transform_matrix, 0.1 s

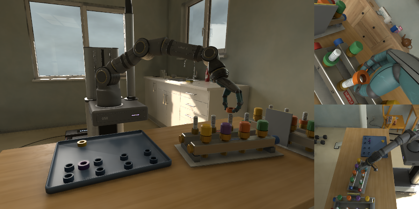R 584 358 148, 0 -1 -100, 99 11 0, 26, tips 13 20 104, 20 58 105, 6 58 105. Base. Camera 1085 -155 307, -90 39 -21, 40 92 0
matrix: -0.112 0.994 -0.003 0.584 0.994 0.112 -0.006 0.358 -0.006 -0.004 -1.000 0.148; gripper: 0.026; thumb: 0.013 0.020 0.104; index: 0.020 0.058 0.105; middle: 0.006 0.058 0.105
base: 0.000 0.000 0.000

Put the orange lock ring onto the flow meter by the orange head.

matrix: -0.118 0.993 0.001 0.586 0.993 0.118 -0.002 0.360 -0.002 0.001 -1.000 0.146; gripper: 0.011; thumb: 0.014 0.033 0.101; index: 0.020 0.053 0.104; middle: 0.005 0.051 0.103
